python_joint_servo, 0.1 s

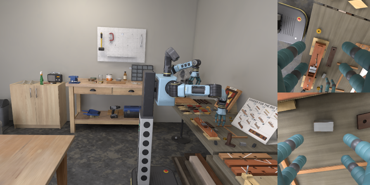R joints 96 22 -113 81 -81 70 154, 519 -92 82, 0 0 -100, 14 99 0, 56, tips 19 -36 131, 19 36 131, -19 36 131, -19 -36 131. L joints 124 63 -94 114 115 -107 -109, 389 253 348, 0 0 -100, 96 29 0, 51, tips 19 33 131, 19 -34 131, -19 -33 131, -19 33 131. Torso joints 679. Base. Camera -283 -1612 660, 6 98 -21, 100 -5 4
right.servo_j([1.671, 0.390, -1.977, 1.413, -1.411, 1.222, 2.689])
right.gripper.move(0.056)
right.move_thumb(0.019, -0.036, 0.131)
right.move_index(0.019, 0.036, 0.131)
right.move_middle(-0.019, 0.036, 0.131)
right.move_ring(-0.019, -0.036, 0.131)
left.servo_j([2.163, 1.106, -1.647, 1.987, 2.004, -1.868, -1.905])
left.gripper.move(0.051)
left.move_thumb(0.019, 0.033, 0.131)
left.move_index(0.019, -0.034, 0.131)
left.move_middle(-0.019, -0.033, 0.131)
left.move_ring(-0.019, 0.033, 0.131)
torso.move(0.679)
base.move(0.000, 0.000, 0.000)

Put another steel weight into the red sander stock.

right.servo_j([1.639, 0.378, -1.990, 1.394, -1.429, 1.194, 2.689])
